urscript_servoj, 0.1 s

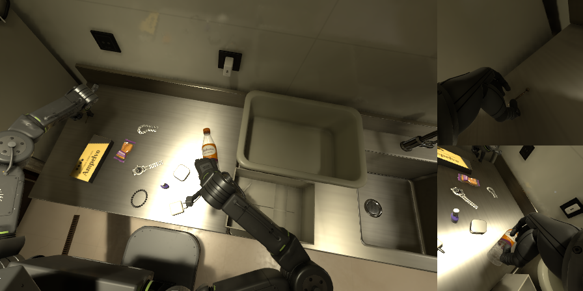R joints 85 74 -72 135 79 -68 33, 423 -201 973, 0 0 -100, 86 50 0, 11, tips 14 23 90, 14 56 91, 5 36 62, -9 34 55, -18 33 50. L joints 96 24 -135 47 90 -79 118, 635 378 820, 0 -1 -100, 8 -100 1, 11, tips 14 -22 91, 15 -56 92, 5 -36 62, -8 -34 56, -18 -33 51. Torso joints 636. Base. Camera 251 -253 1666, 38 2 -92, 16 -99 5
servoj([1.4789, 1.2951, -1.2559, 2.3567, 1.3745, -1.1931, 0.5805]) # right
rq_move(220) # right
set_thumb([0.014, 0.023, 0.090]) # right
set_index([0.014, 0.056, 0.091]) # right
set_middle([0.005, 0.036, 0.062]) # right
set_ring([-0.009, 0.034, 0.055]) # right
set_little([-0.018, 0.033, 0.050]) # right
servoj([1.6815, 0.4244, -2.3562, 0.8278, 1.5757, -1.3870, 2.0668]) # left
rq_move(219) # left
set_thumb([0.014, -0.022, 0.091]) # left
set_index([0.015, -0.056, 0.092]) # left
set_middle([0.005, -0.036, 0.062]) # left
set_ring([-0.008, -0.034, 0.056]) # left
set_little([-0.018, -0.033, 0.051]) # left
set_torso([0.636])
set_base([0.000, 0.000, 0.0000])

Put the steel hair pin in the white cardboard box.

servoj([1.4791, 1.2962, -1.2557, 2.3582, 1.3748, -1.1929, 0.5810]) # right
set_index([0.015, 0.057, 0.091]) # right
set_ring([-0.009, 0.033, 0.055]) # right
set_little([-0.018, 0.032, 0.051]) # right
servoj([1.6140, 0.3993, -2.3453, 0.7547, 1.5675, -1.3544, 2.0578]) # left
rq_move(218) # left
set_thumb([0.015, -0.022, 0.090]) # left
set_index([0.015, -0.057, 0.091]) # left
set_middle([0.004, -0.037, 0.063]) # left
set_base([0.000, 0.000, 0.0003])
